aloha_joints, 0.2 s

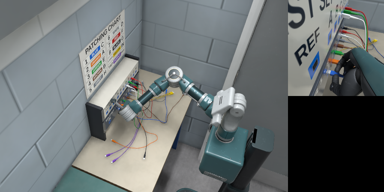R joints 102 23 -121 88 -118 95 -9, 648 -168 105, 51 -9 -86, -8 -100 6, 0, tips 17 36 106, 18 57 109, 6 45 63, -10 43 56, -22 42 51. Torso joints 631. Base. Camera 146 774 1345, 25 -65 -72, -92 -39 4
[1.783, 0.409, -2.104, 1.537, -2.058, 1.652, -0.157, 0.00, 0.017, 0.036, 0.106, 0.018, 0.057, 0.109, 0.006, 0.045, 0.063, -0.010, 0.043, 0.056, -0.022, 0.042, 0.051, 0.631, 0.000, 0.000, 0.000]

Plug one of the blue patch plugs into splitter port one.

[1.778, 0.399, -2.101, 1.507, -2.052, 1.649, -0.168, 0.00, 0.022, 0.058, 0.092, 0.023, 0.036, 0.094, 0.006, 0.045, 0.063, -0.011, 0.043, 0.056, -0.021, 0.041, 0.051, 0.631, 0.000, 0.000, 0.001]
